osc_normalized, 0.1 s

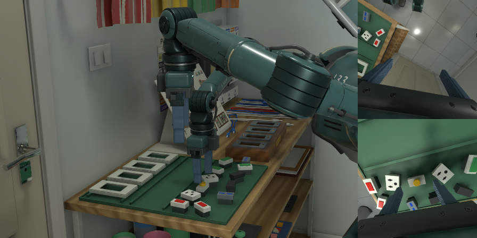R 437 -139 889, -1 0 -100, -33 -94 0, 70. L 462 207 1123, 0 0 -100, 0 100 0, 110. Base. Camera 373 1166 1396, 9 -96 -26, -100 -9 -3

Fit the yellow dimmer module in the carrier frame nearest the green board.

[0.006, -0.001, -0.049, 0.000, 0.000, 0.000, 0.01, 0.000, 0.000, 0.000, 0.000, 0.000, 0.000, -1.00, 0.000, 0.000, 0.000]
